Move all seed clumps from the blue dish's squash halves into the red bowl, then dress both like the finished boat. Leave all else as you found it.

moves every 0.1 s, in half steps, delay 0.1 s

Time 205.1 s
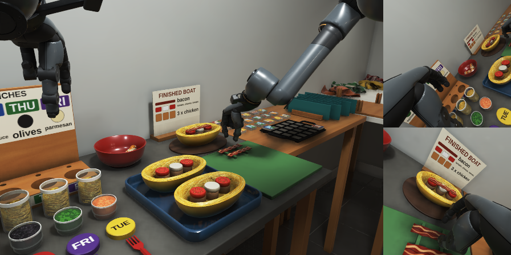C518 R533578477499600502456497590013t516526623i525567625m506544575r487540566e615473461 L446522362495599516529517406075t517499624i528407625m506408625r487460566e486431264

R499514498
R498530497500498500500
R498538497
R499536498e484518494
R500528500502500499500e485514495
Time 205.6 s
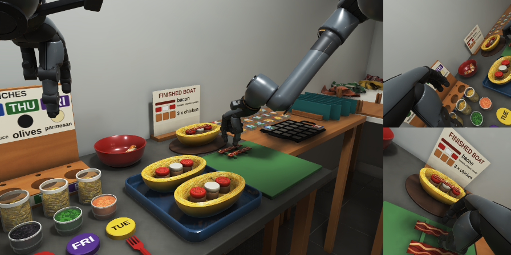C518 R533584477499600502455497589013t516526623i525566625m506544575r487540566e613477460 L446522362495599516529517406075t517499624i528407625m506408625r487460566e486431264

R498516501
R503510501
hold
hold
Rt500502500i499496500
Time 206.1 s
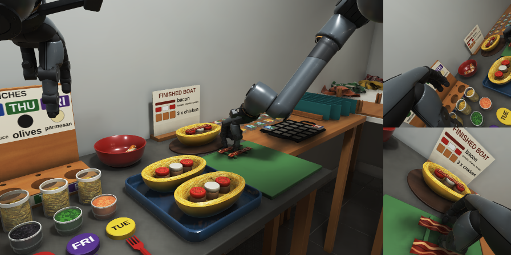C518 R533588477499600503455497589013t516526623i525566625m506544575r487540566e611480459 L446522362495599516529517406075t517499624i528407625m506408625r487460566e487431264

Rt500504500i499494500
Ri499494499
Rt500504500i499494499
Rt501501500i500497499
Rt501505498i499494498m500500498r500500498
